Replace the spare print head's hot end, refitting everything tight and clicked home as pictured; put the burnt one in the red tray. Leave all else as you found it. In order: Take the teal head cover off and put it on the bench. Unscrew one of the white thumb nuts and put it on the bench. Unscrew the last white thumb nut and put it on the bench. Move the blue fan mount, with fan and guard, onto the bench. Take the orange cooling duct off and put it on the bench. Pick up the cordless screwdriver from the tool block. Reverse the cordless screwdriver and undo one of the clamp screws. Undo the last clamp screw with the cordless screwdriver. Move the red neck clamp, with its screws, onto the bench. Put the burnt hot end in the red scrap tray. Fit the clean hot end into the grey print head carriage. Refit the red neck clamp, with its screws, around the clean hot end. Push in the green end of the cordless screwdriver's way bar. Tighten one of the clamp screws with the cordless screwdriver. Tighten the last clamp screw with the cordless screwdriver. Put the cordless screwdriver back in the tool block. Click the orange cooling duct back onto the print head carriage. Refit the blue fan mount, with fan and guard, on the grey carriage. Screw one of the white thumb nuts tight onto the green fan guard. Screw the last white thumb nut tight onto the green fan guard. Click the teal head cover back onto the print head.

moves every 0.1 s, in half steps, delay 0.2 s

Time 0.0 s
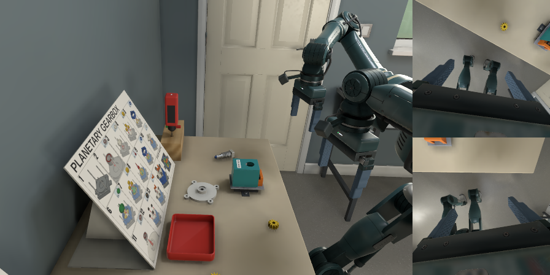C528 R581603476500600500478500598110e624537537 L579599393500600500478500598110e617557329

hold
B503498499
B511492495
B522485490
B533478485
B541472482
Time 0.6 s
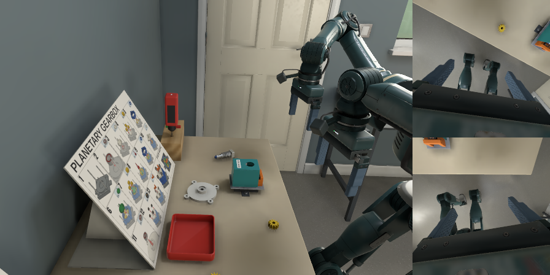C528 R579603478499600500479500598110e622537539 L575599395499600501479499598110e615557331

B545469480
B547467479
B546468479
B542470481
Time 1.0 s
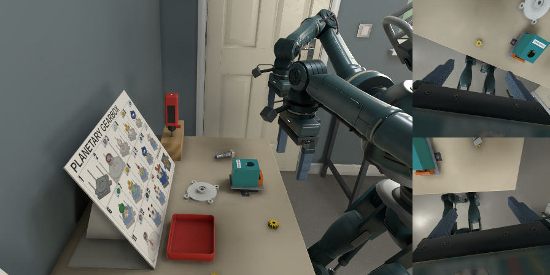C528 R561603492500600500485500599110e609537549 L552599410500600500485499599110e590557342

B536474483
B529480487
B519487491
B508495496
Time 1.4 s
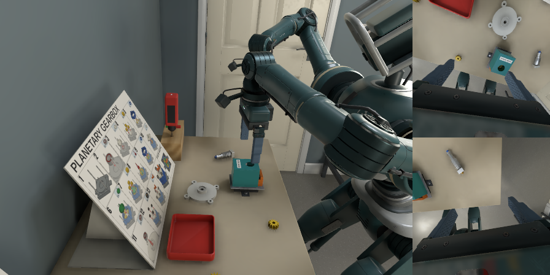C528 R544603507500600500490500600110e595537561 L531599425500600500490500600110e564557356

hold
hold
hold
hold
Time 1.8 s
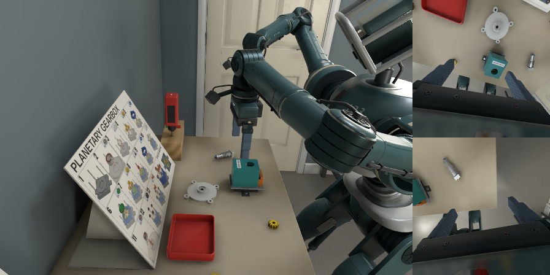C528 R541603510500600500491500600110e592537565 L528599428500600500491500600110e557557360

hold
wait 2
R500500503500502500500
R498498507498504501500
R496494511497506503500
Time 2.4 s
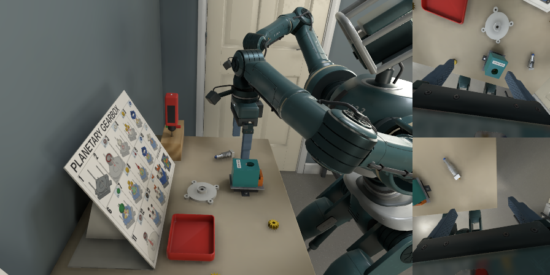C528 R541603510500600500491500600110e592537565 L527599428500600500491500600110e557557360

R496492517498508504500
R495492522498510504500e522508513
R493492526495514504500e526512515
R493490529494516505500e528518521
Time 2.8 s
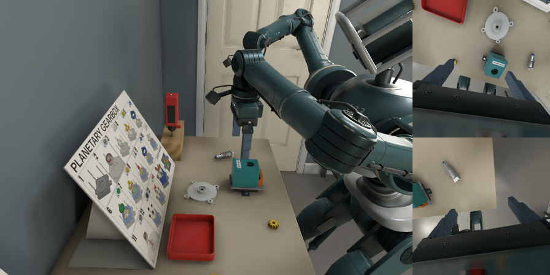C528 R541602513498600499496501600110e594539567 L527599428500600500491499600110e557558360

R493490532492516506500e529522522
R494490534492518506500e531528524
R496492535491520505500e529534525
R496496535490520506500e529538525
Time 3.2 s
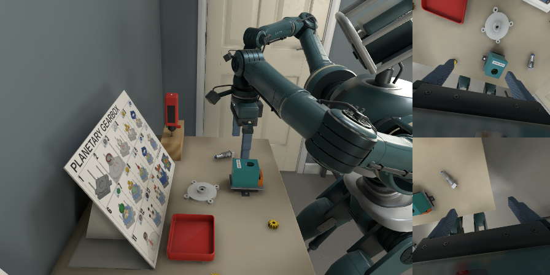C528 R539600519493600494507506600110e600542571 L527599428500600501491499600110e557557360

R496498535488520505500
R496500532487518503500
R493504529487518503500
R494508524485516504500
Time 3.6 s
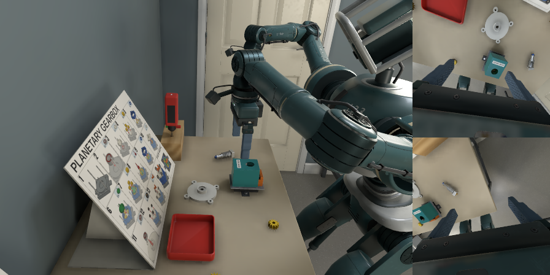C528 R539599527488598487522515596110e606551577 L527599428500600501491499600110e557557360

R493510516484514503500e505560519
R489510509484512500500e494564518
R487514503486510499500e485562513
R483514496487508500500e479560510
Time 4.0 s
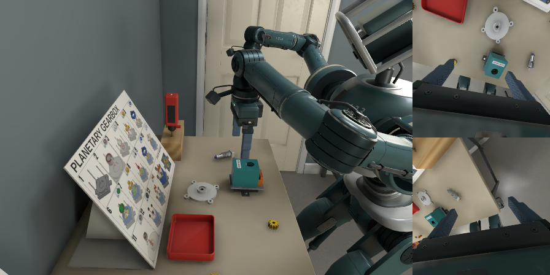C528 R537601532483596477533527591110e609564582 L527599428500600501491499600110e557557360

R481512487489504499500e468554506
R479512478489500499500e457550502
R477510472492498499500e453548497
R476504468494498500500e446540495
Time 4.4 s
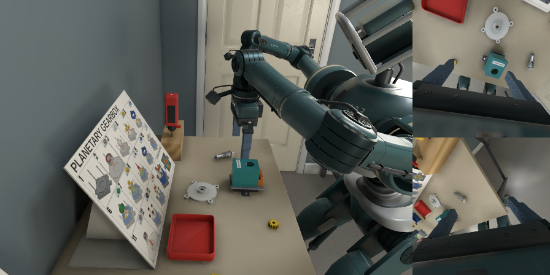C528 R534603531482593468538536585110e605577584 L527599428500600501491499600110e557557360

R473502462497496500500e443528488 Le500496500
R474498459503494500500e440514485 Le500502500
R474492457506492500500e435508482
R475488455507492502500e436498480
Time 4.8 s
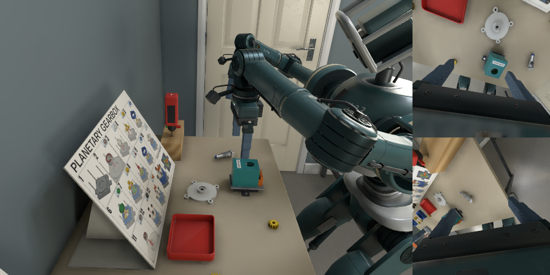C528 R528605524484592463537540584110e594586583 L527599428500600500491500600110e557557360

R478488458510492502500e444488477 Le501500502
R478484458512494505500e444478474 Le501500502
R481480461515496506500e448474473
R484478466516496507500e456464472
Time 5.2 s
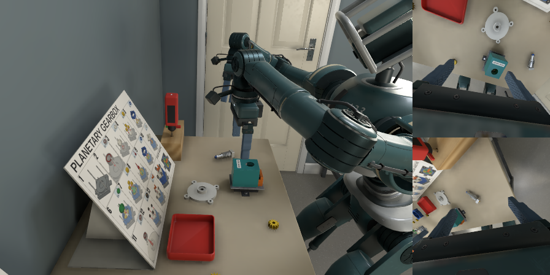C528 R523603515485594468531535588110e579586578 L527599428500600500491500600110e557557360

R483478470518496509500e461458473
R484476474519498507500e464460473
R486476478519498507500e470458473
R489476483518500509500e478456474
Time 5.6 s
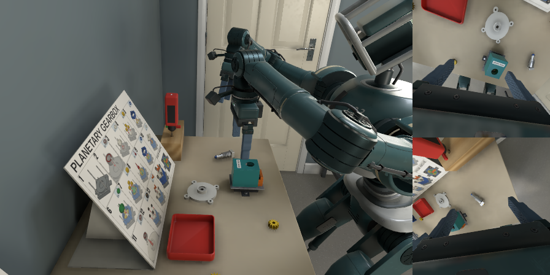C528 R519598507481596480527525593110e569578572 L527599428500600500491500600110e557557360

R490476488517502511500e484460477
R491476489516502510500e486460478
R492478491515502508500e490462479
R493480495515502508500e493468482
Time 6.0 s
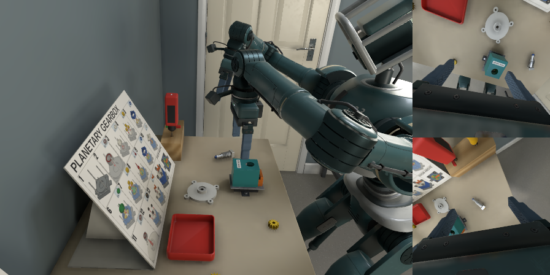C528 R516593503475597494526513596110e563569567 L527599428500600500491500600110e557557360

R495482497512502508500e496472485
R495484497509502505500e497474487
R496490498508502504500e498484491
R497492500505502503500e499488493
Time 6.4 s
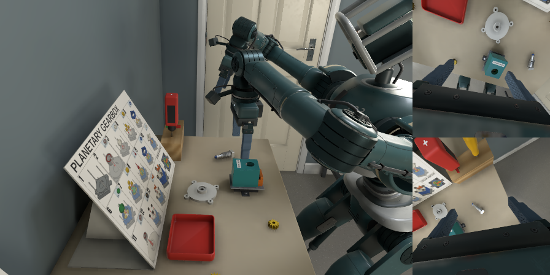C528 R514588502469595505527504596110e562561563 L527599428500600500491500600110e557557360

Re500494497
hold
hold
hold
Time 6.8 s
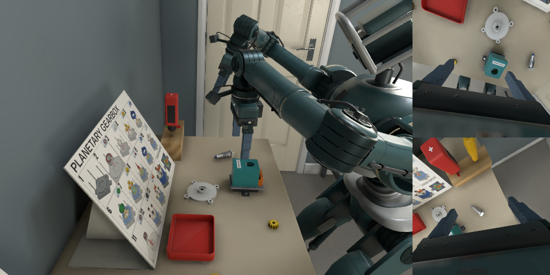C528 R513586502467594509528500596110e561558561 L527599428500600500491500600110e557557360

hold
hold
hold
R502500499
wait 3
R488498495501508502464 L504504505500500500464
R473494486503520503500 L507510512500502500500
R453490472502544506500e472454442 L515518521500504500500
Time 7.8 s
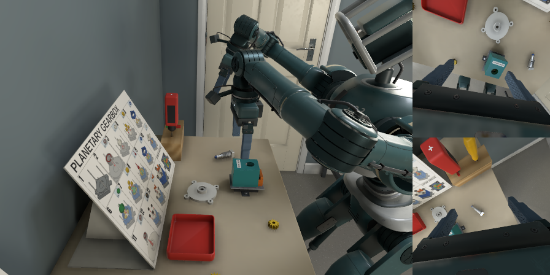C528 R513586501467594510529500596110e561559561 L528599428500600500491500600109e557557360

R434486462504568507500e472422408 L522526529500506500500
R426482458508586509500e474412376 L525532536500508500500
R423480458511594509500e470428353 L529536541500508500500
R434482462509584508500e471458354 L525530536500508500500
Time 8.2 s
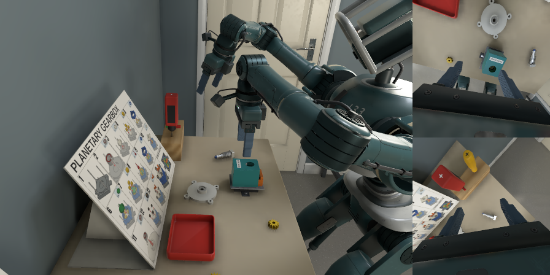C528 R502584495471592526564499577075e556549548 L531604433500600500495500600074e556558362

R443486467508572506500e475486364 L519524529500506500500
R450488472508560506500 L518520524500506500500
R457490474508546504500 L514516520
R465494477506534500500 L511514517500502500500
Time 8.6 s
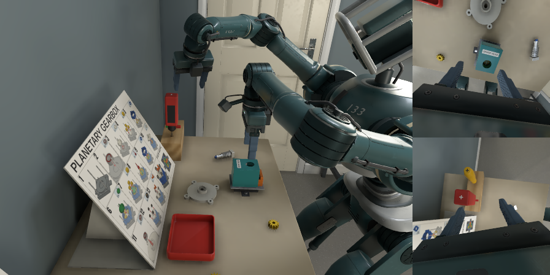C528 R487580488488588546597500526074e549539517 L537610441500600500500500600074e553560367

R473498483503524500500 L507510512500502500500
R483498489501514502500 L506506508
hold
hold
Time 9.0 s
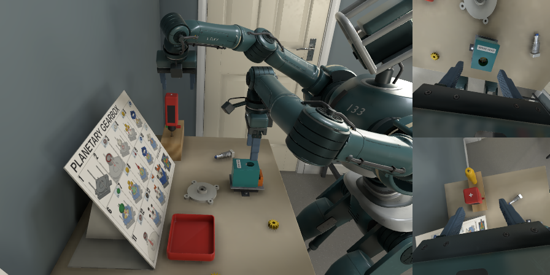C528 R481578484499587550600500502074e544547495 L539613444500600500502500600074e552561370

L498500501
hold
L497502500
L488508502
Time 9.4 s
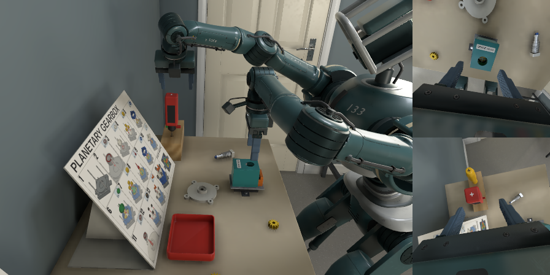C528 R480578483499586550600500501074e544549492 L539613444500600500502500600074e552561370

L480518504
L483542504
L487560503
L493560501
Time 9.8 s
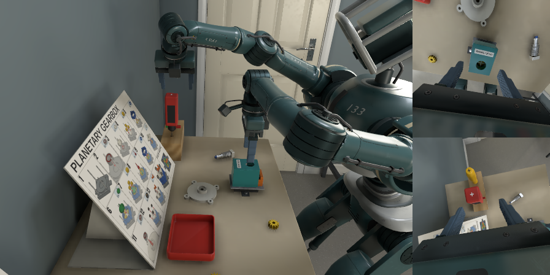C528 R480578483499586550600500502074e544549492 L536616445500600500502500600074e551562371

L497550500
L500534500
L500520500
L500510500
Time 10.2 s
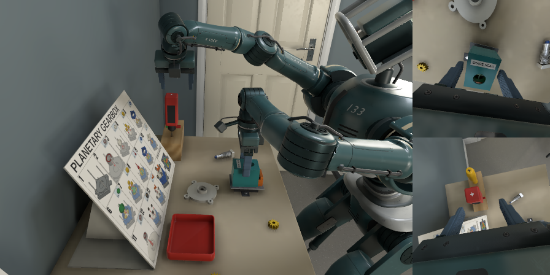C528 R480578483499586550600500502074e544549492 L535628445500600500502500600074e549569371

hold
hold
L500500500500500500480
hold
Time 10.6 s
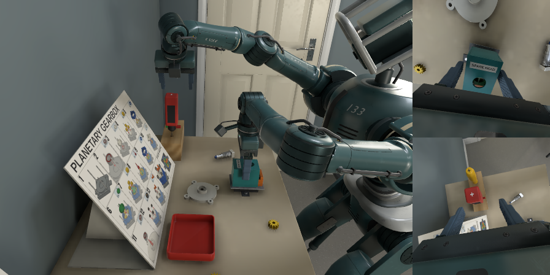C528 R480578483499586550600500502074e544549492 L535630445500600500502500600074e549570371

hold
hold
hold
L500496500500500500494
